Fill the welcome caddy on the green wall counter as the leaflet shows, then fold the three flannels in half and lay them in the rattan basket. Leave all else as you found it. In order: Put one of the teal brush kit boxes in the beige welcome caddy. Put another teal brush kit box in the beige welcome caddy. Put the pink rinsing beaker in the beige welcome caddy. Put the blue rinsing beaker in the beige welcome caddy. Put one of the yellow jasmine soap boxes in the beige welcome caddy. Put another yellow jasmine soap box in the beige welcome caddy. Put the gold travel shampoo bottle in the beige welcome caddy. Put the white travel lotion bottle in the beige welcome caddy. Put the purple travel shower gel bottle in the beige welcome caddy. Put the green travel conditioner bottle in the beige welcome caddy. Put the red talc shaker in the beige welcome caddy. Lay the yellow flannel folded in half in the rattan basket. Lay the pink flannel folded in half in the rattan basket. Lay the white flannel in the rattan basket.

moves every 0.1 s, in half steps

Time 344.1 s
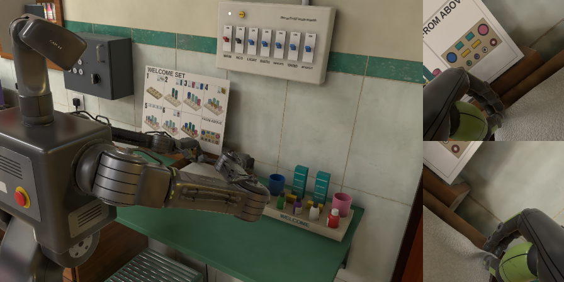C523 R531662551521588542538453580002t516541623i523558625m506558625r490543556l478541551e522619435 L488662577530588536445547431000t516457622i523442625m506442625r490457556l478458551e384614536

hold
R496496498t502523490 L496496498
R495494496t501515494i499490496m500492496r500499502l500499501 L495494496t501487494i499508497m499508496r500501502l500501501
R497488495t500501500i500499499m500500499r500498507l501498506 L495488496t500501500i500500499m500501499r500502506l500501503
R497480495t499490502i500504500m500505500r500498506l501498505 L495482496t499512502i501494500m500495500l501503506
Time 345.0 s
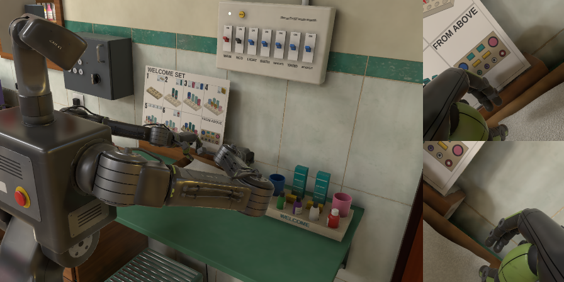C523 R529654548520589540539455580029t515525624i523568625m506568625r490541563l478539557e524614434 L486655575528590534443544431029t515475624i524432625m506432625r490459563l479461559e382610537

R490470481495500503500t500493500i500508500m500508500r500500502 L485472484494500502500t500507500i500493500m500493500r500500502
R485468474493498504500i500505500m500505500r500500502l501500502 L480466477492500503500t500505500r500500502
R482466462493498504500t500492500i500508500m500508500 L472466468492502506500t500508500i500492500m500492500
R478470452492498506500t500495500i500504500m500504500 L465470461493502507500t500504500i500496500m500496500
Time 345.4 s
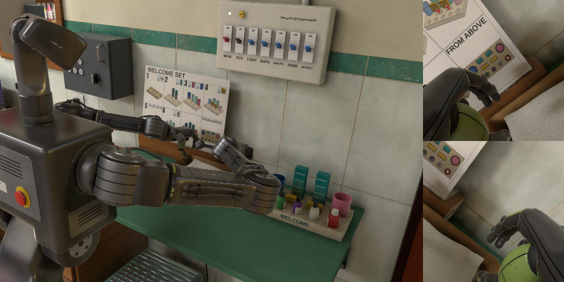C523 R526648542517592536539460583044t515518624i524576625m506576625r490541566l479539559e527610430 L481649569526592529441539429043t515482624i524424626m506424625r490459565l479461559e378606539

R476476446492496506500t500492500i500508500m500508500 L457478457493502507500t500508500i500492500m500492500e466476510
R476482442490496507500t500495500i500504500m500504500 L455482453490504507500t500504500i500496500m500496500
R475484440489496505500t500492500i500508500m500508500 L455484453490504507500t500509500i500492500m500492500
R475484440491496504500t500496500i500504500m500504500 L455486453491504508500t500504500i500496500m500496500
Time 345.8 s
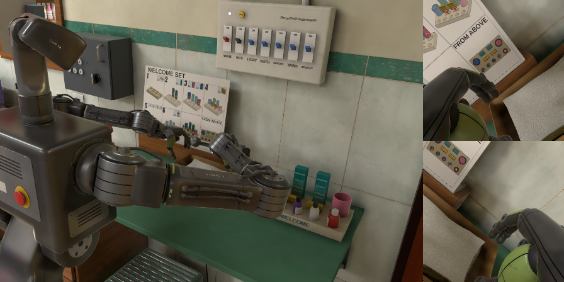C523 R521645529512594530538467586059t515510625i524584625m506584625r490541566l479539559e531606421 L472645559522595523438531428059t515490625i524416626m506416625r490459565l479461559e370602541

R475484440491496504500t500492500i500508500m500508500e511476462 L455484453493504507500t500509500i500492500m500492500
R475484440489496505500t500495500i500505500m500505500 L455482453492504506500t500505500i500495500m500495500
R475484440489496505500t500491500i500508500m500509500 L455484453490504507500t500509500i500491500m500491500e469482504
R474484443490496507500t500495500i500505500m500505500 L455486453491504508500i500495500m500495500e473480503
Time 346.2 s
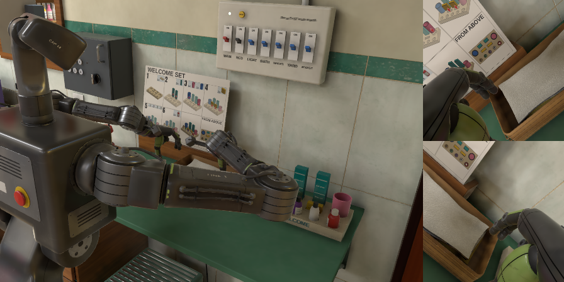C523 R516642516508597524537475589076t515502625i524592625m506592625r490541566l479539559e533601411 L462642549518597516434524429076t515498625i524407626m506408625r490459565l479461559e362599542

R474484443490496507500t500492500i500508500m500508500 L456484452493504507500t500508500i500492500m500492500e477486501
R476484442491496504500t500494500 L456484452492504506500t500506500i500494500m500494500e474486500
R479484447492496503500t501492499i500508500m500508500 L460486457492504506500t500507499i499494500m500492500
R481488453491498504500m500506500 L464488464493504507500t500506499i499495499m500494500
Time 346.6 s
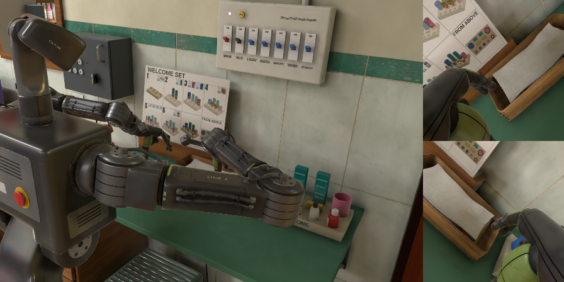C523 R511639503505598518535482592094t515493624i524602625m506601625r490541566l479539559e533598403 L453639539514598511431517429093t515507624i524399626m506399626r490459565l479461559e356596542

R484490465493498504500t500494499i500505499m500507500 L471488471494502506500t500506499i500494499m500493500
R486492476495498503500 L480492480495502503500
R491494487 L489496491
Rt500499500 L495498496
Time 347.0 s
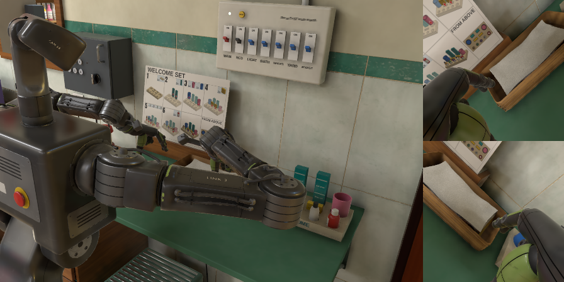C523 R509638499503599515535485593096t515488623i524605624m506606625r490541566l479539559e533597399 L450638535512599508430514430096t515512623i524396625m506394626r490459565l479461559e354595542

hold
hold
R499498498
hold
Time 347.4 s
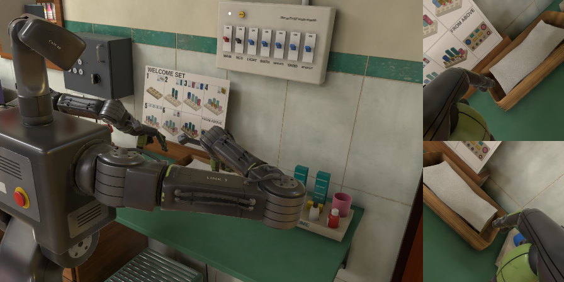C523 R509638499503599515535485593096t515488623i524605624m506606625r490541566l479539559e533597399 L450638535512599508430514430096t515512623i524396625m506394626r490459565l479461559e354595542

hold
hold
hold
hold
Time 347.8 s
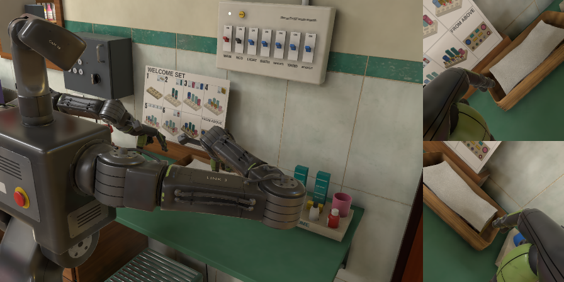C523 R509638499503599515535485593096t515488623i524605624m506606625r490541566l479539559e533597399 L450638535512599508430514430096t515512623i524396625m506394626r490459565l479461559e354595542

done
